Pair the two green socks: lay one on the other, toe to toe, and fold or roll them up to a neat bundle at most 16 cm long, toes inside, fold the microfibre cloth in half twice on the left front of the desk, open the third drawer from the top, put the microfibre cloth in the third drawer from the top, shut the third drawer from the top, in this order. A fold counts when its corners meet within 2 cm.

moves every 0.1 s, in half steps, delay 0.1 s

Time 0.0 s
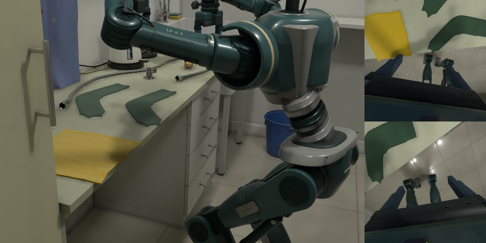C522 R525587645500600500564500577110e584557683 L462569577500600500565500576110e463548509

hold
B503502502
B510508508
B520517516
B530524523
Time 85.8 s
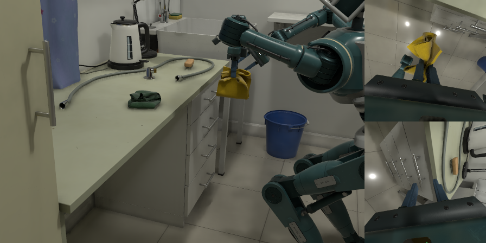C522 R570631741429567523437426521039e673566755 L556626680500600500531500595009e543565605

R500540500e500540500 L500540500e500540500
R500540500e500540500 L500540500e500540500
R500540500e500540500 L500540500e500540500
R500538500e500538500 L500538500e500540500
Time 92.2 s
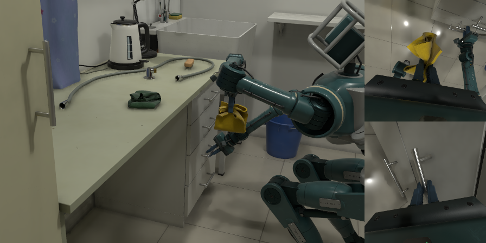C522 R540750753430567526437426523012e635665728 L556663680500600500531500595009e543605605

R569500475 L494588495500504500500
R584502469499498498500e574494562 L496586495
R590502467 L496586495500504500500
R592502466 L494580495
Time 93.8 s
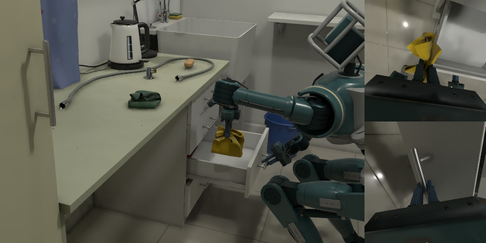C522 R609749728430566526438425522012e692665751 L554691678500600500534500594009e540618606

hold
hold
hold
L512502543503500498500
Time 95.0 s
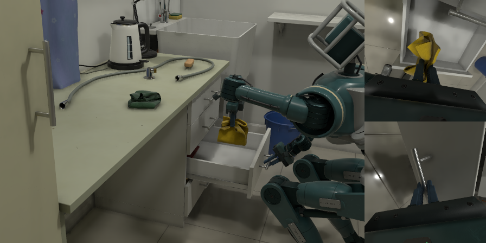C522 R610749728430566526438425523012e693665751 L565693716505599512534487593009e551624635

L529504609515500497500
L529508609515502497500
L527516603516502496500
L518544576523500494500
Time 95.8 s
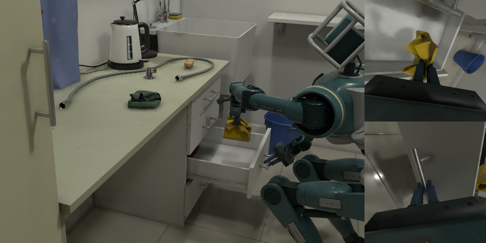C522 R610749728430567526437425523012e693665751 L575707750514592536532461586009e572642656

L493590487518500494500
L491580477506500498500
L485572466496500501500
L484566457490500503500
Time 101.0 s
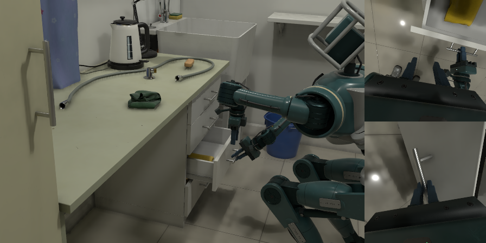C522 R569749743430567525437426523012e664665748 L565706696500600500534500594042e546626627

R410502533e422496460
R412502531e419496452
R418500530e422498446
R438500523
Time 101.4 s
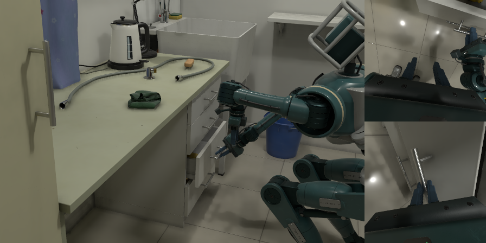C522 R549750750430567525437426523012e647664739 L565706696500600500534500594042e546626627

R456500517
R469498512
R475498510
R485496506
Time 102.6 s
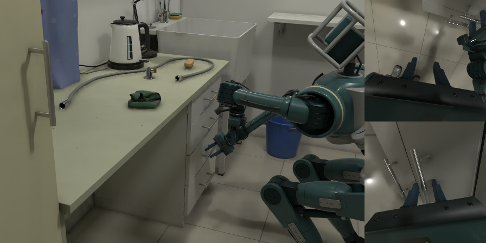C522 R540750753430567525437426523034e635664729 L565706696500600500534500594042e546626627

R504498499
R520486493
R538468488
R552458483
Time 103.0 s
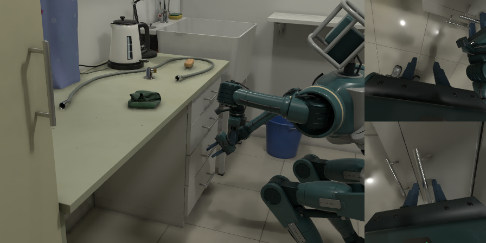C522 R544746752430567525437426523034e641662736 L565706696500600500534500594042e546626627

R561458478
R567460477499500498500e560462556
R567462477e555466546
R544476483500500500500e537478528
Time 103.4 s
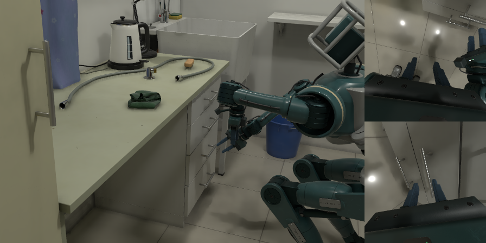C522 R556738747430567525437426523034e650656746 L565706696500600500534500594042e546626627

Re513494508
hold
hold
hold
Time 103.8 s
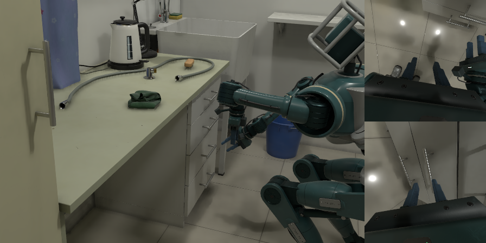C522 R559736746430567525437425523034e655654749 L565706696500600500534500594042e546626627

hold
hold
hold
hold
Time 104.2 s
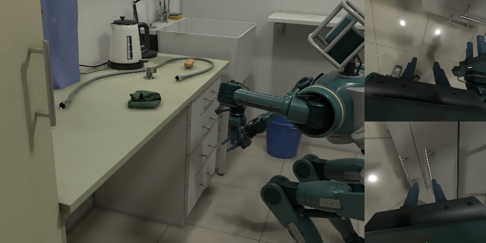C522 R560736746430567525437426523034e655654749 L565706696500600500534500594042e546626627

hold
hold
hold
hold
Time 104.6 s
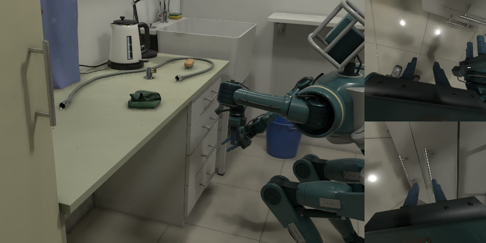C522 R560736746430567525437426523034e655654749 L565706696500600500534500594042e546626627

done
